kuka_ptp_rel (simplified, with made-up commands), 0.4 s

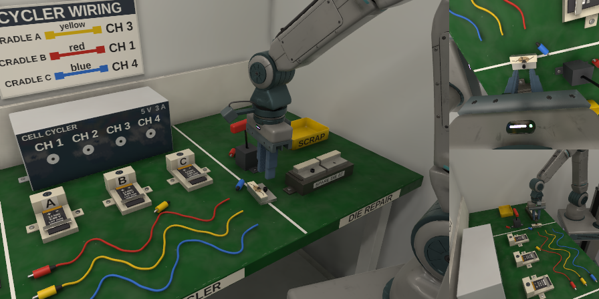R joints -30 8 -2 123 1 49 -72, 393 181 65, 0 1 -100, 99 17 0, 22. Torso joints 367. Camera -254 433 489, 85 -21 -47, -25 -97 -2

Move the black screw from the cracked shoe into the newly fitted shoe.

PTP_REL {A1 0.12, A2 2.33, A3 0.06, A4 2.31, A5 -0.31, A6 -5.03, A7 0.63}
